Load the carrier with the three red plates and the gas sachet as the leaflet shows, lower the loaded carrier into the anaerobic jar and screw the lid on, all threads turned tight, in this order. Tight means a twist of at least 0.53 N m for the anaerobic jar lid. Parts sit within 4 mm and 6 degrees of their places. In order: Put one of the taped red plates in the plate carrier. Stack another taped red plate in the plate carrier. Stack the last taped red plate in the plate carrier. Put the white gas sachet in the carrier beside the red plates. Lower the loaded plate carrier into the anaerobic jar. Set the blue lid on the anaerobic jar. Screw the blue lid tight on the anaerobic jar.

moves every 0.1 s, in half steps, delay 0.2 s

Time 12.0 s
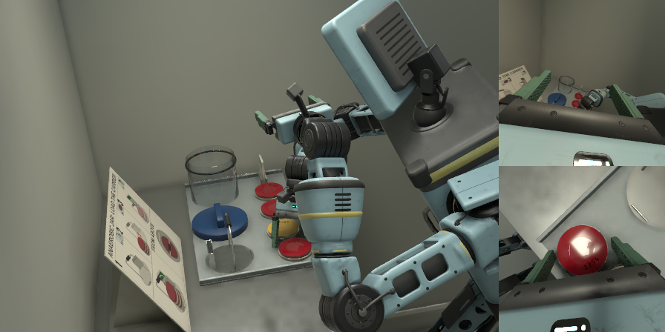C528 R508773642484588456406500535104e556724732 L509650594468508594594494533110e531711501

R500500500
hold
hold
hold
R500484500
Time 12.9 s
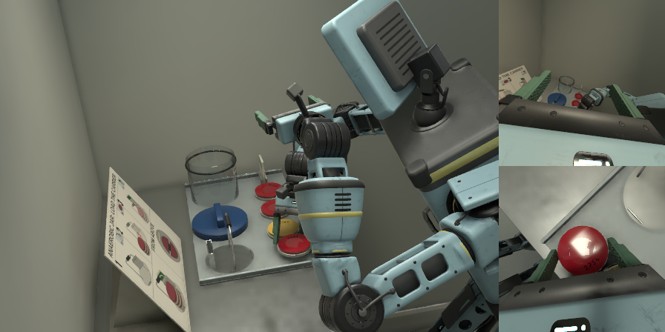C528 R508770641484588456406500535092e556724732 L509650594468508594594494533110e531711501

R445500499500552500500
R443508499500556500500
R444510501501556502500
R445508500501554502500
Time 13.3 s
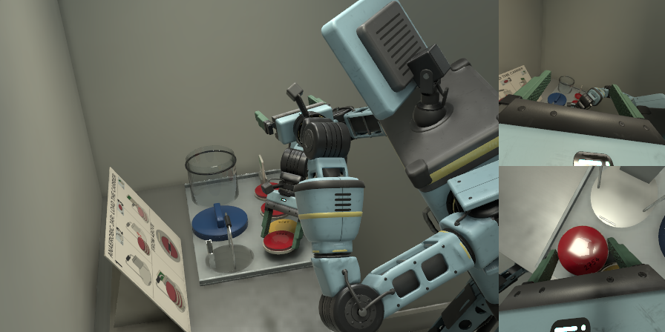C528 R496766641469588465425500567092e551725728 L509650594468508594594494533110e531711501

R446508502500554500500
R448508501500554500500
R452508500500550500500e468516457
R463504501500538500500
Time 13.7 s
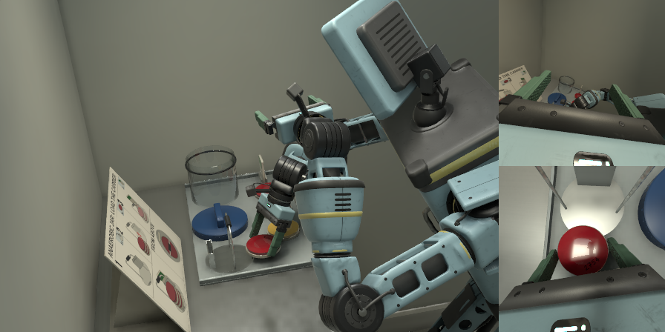C528 R484768642457588480458500591092e545731720 L509650594468508594594494533110e531711501

R477502502501526502500
R489502500
R496502500500504500500
R500500500
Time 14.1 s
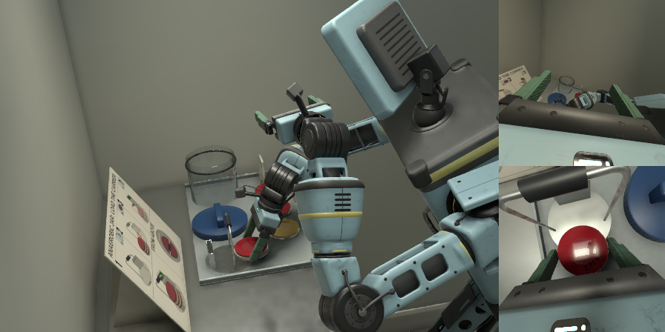C528 R477769642453588492483500599092e540734713 L509650594468508594594494533110e531711501

hold
hold
hold
R491500500
R479502498
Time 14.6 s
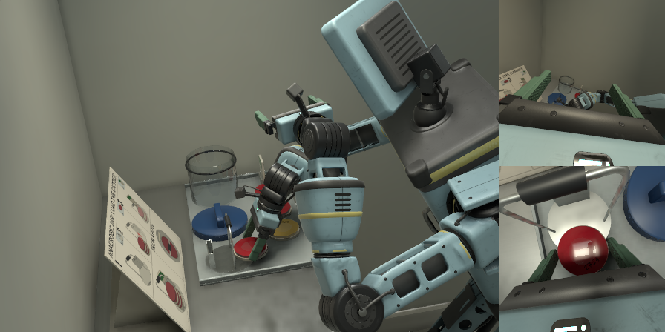C528 R477769642453588492483500599092e539734712 L509650594468508594594494533110e531711501

R469502494
R466504493
R476508495500502500500
R487512499
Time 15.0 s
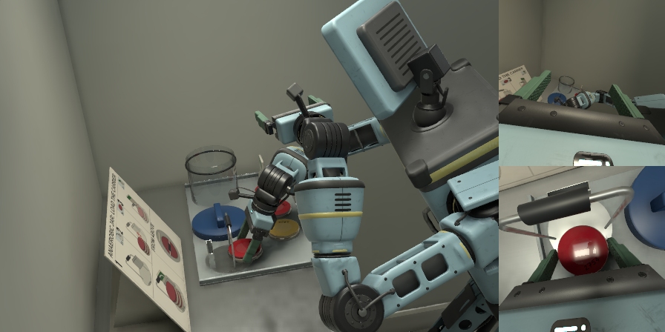C528 R472770641454588492483500599092e538734711 L509650594468508594594494533110e531711501

hold
R499502498500500500512
hold
R500500500
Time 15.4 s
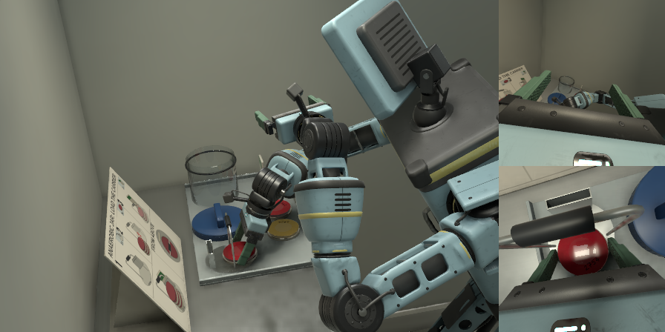C528 R470772641454588493484500599092e537735708 L509650594468508594594494533110e531711501

hold
hold
hold
R512500501
R526500504
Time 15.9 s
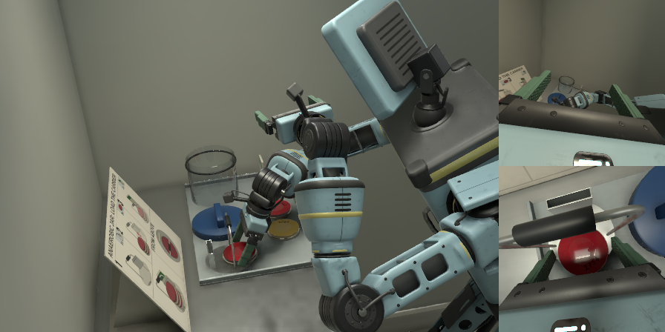C528 R470772641454588493484500599104e537735708 L509650594468508594594494533110e531711501

R545502508
R557504510
R550504508
R533502505500500500460
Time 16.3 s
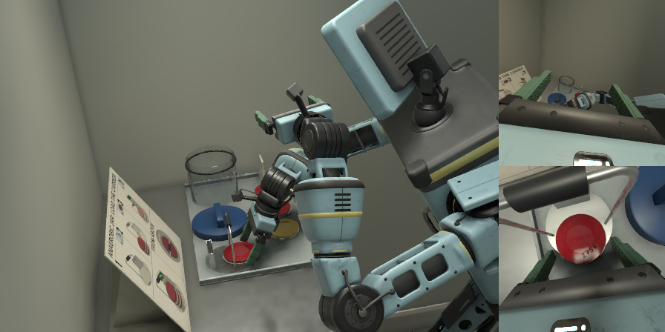C528 R477772642454588493484500599104e539735711 L509650594468508594594494533110e531711501

R512502501500500500460
R496502500500500500460
R484500498500500500470
R480500496
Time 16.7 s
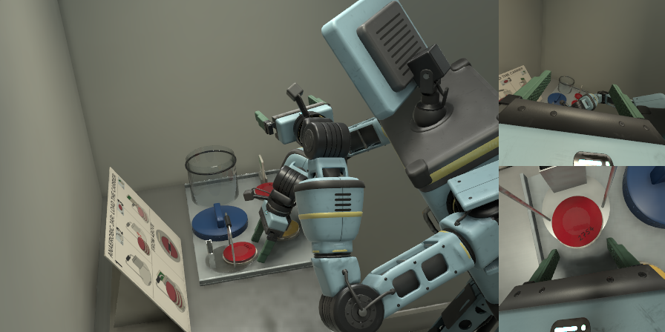C528 R482772643453588493484500599082e543736714 L509650594468508594594494533110e531711501

R479500496
R479500496
R483500497
R488500497
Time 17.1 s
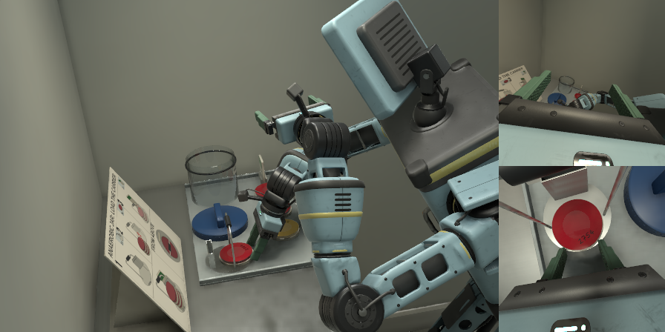C528 R479772642453588493484500599060e541736713 L509650594468508594594494533110e531711501

hold
hold
hold
R512490503500500500540
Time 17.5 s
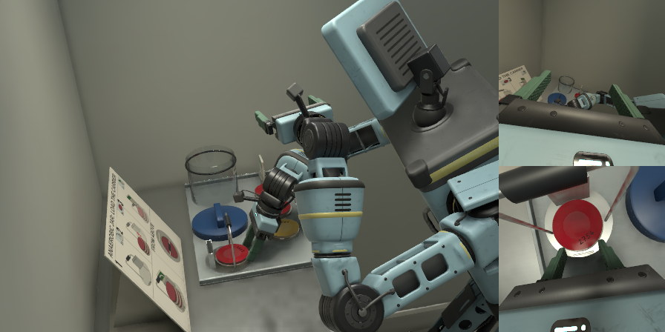C528 R476772641453588493484500599060e540736711 L509650594468508594594494533110e531711501

R527480507500504500540
R546468523500510500538
R559462544500516500500
R551472574499522498500e539472557
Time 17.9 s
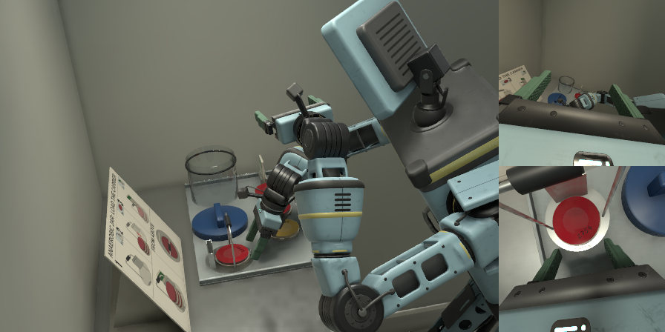C528 R480769643453588493486500599087e541735713 L509650594468508594594494533110e531711501

R533488597499526498500e552464567
R520498609502528499500e559460568
R519500610502530499500
R517500611500530500500
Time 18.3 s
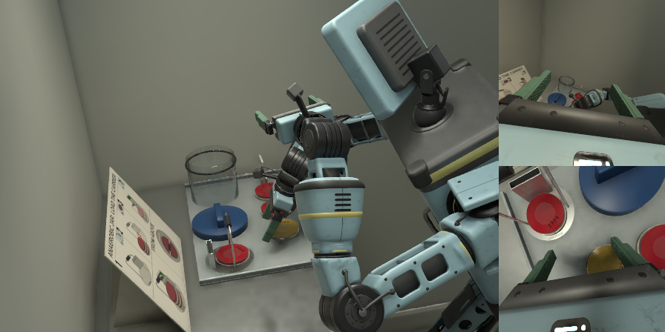C528 R489764660453588501503500600104e549730724 L509650594468508594594494533110e531711501

R516500609500528500500
R518504608499526498500
R516508600500524500500
R511514574500516500500
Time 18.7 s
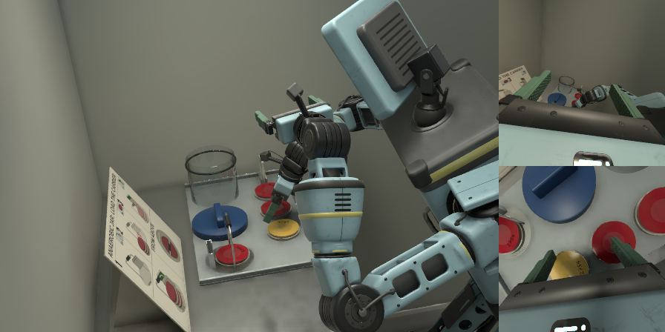C528 R493764680454588510522500598104e563720737 L509650594468508594594494533110e531711501

R506516543
R503510521502502499500
R501504506
hold
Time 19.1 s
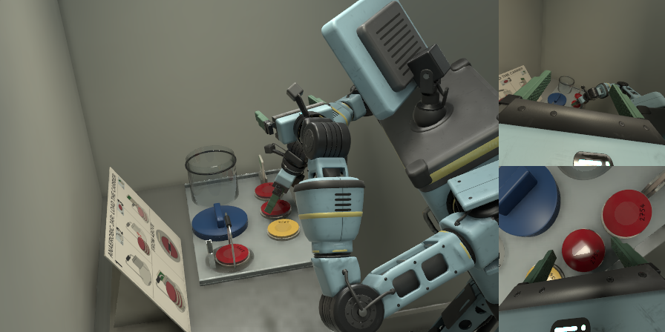C528 R495767697456588516533500594104e573710743 L509650594468508594594494533110e531711501

hold
hold
R499504498
R498508496
R499512494
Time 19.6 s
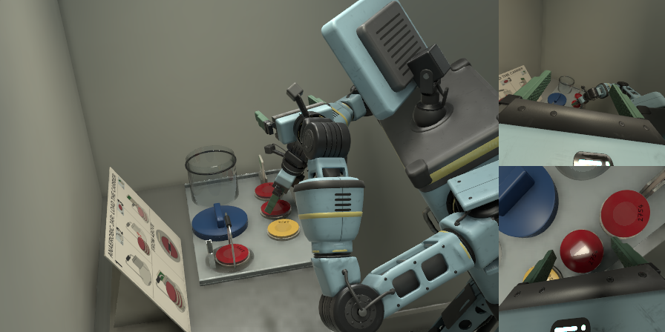C528 R495767697456588516534500594104e573710743 L509650594468508594594494533110e531711501

R500512496
R499510498
R499510498
R499512498
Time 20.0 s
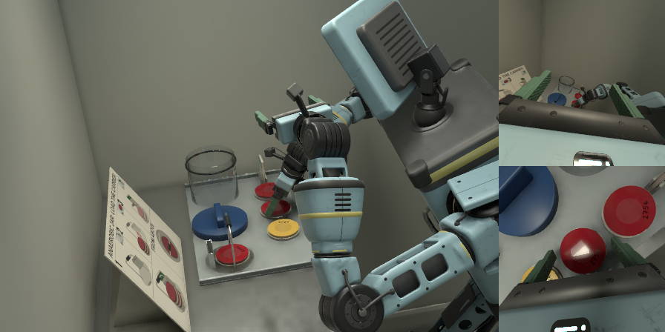C528 R495770696456588516534500594104e572712743 L509650594468508594594494533110e531711501

R500512500
R500512500
R500510500
hold
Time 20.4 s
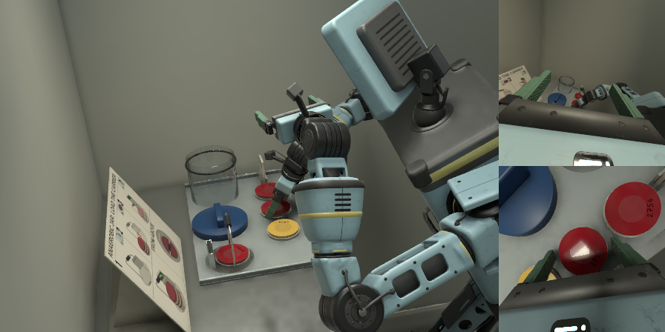C528 R495772696456588516534500594104e572713742 L509650594468508594594494533110e531711501

hold
R500500500498500501483
hold
R500500500500500500500
hold
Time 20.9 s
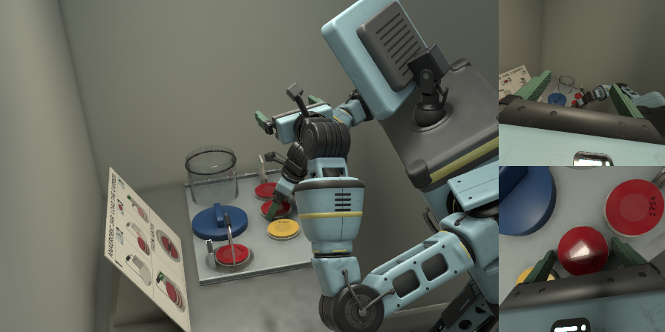C528 R495773696456588516534500594103e572714742 L509650594468508594594494533110e531711501

hold
hold
R500482500
R500464496
R497458464500492500500
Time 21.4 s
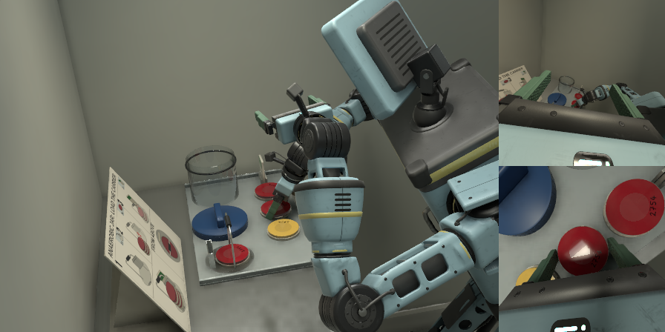C528 R495773696456588516534500594092e572714742 L509650594468508594594494533110e531711501

R492464429500482500500e461526480
R491478401500476500500e443544466
R490492389500472500500
R489500382500470500500
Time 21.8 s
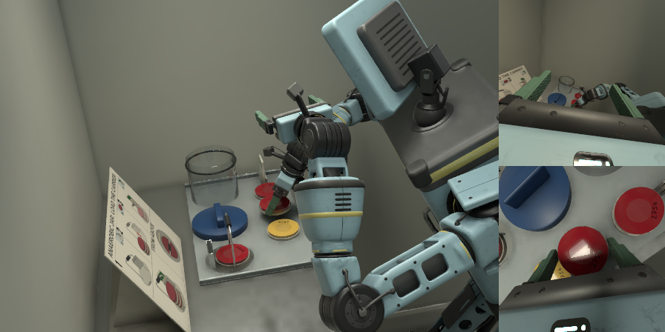C528 R494766689455588513528500596092e568715741 L509650594468508594594494533110e531711501

R489500382500470500500
R487500383500470500500
R481502388500472500500
R456502406498474501500e440522435
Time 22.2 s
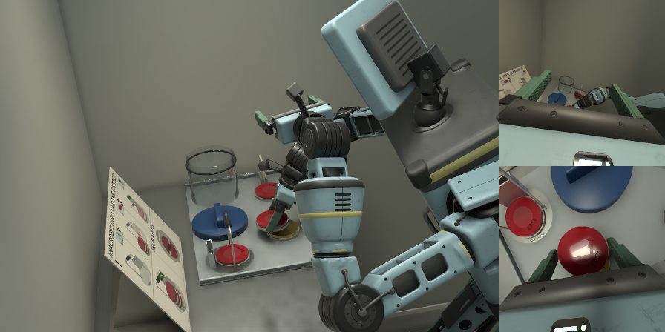C528 R492765664453588503507500600092e554728729 L509650594468508594594494533110e531711501

R434504431498478501500e447506445
R436504461500486500500
R453502484500494500500
R475500498498498501500
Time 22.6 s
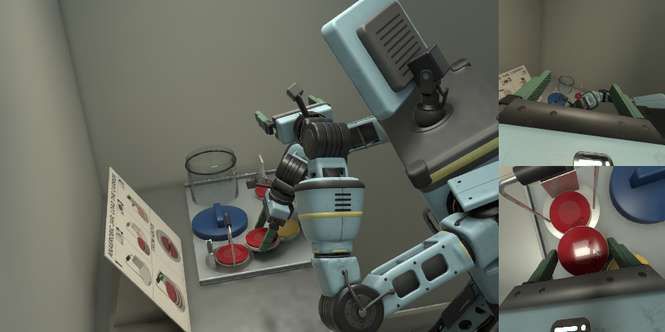C528 R485765645453588495489500599092e541733715 L509650594468508594594494533110e531711501

R492500501
hold
hold
R491502500
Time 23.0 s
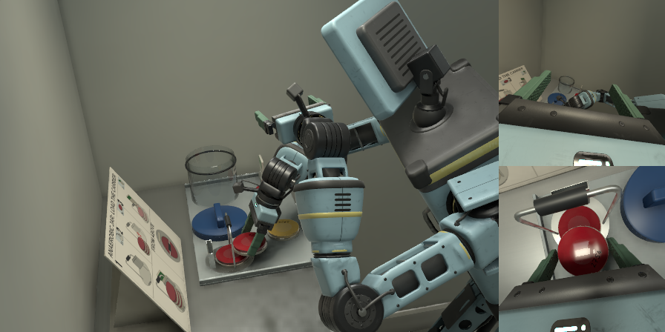C528 R477765642454588492484501599092e538733712 L509650594468508594594494533110e531711501

R479504498
R472506495503500501500
R469508494
R476510495
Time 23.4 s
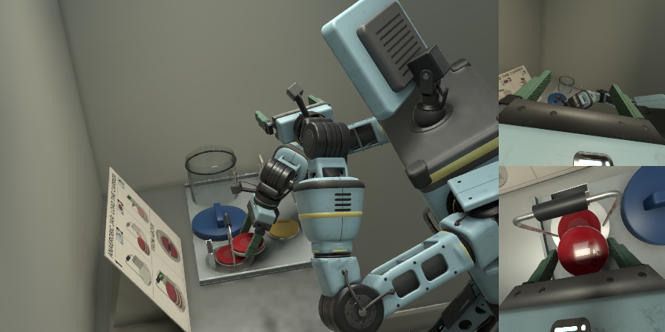C528 R475766641454588492484501599092e538733711 L509650594468508594594494533110e531711501

R486510498
R496506500
R498502501500500500512
hold
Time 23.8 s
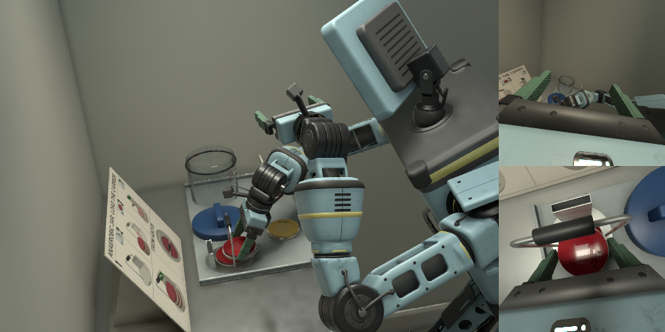C528 R470768641454588493484499599092e536734708 L509650594468508594594494533110e531711501

hold
hold
hold
hold
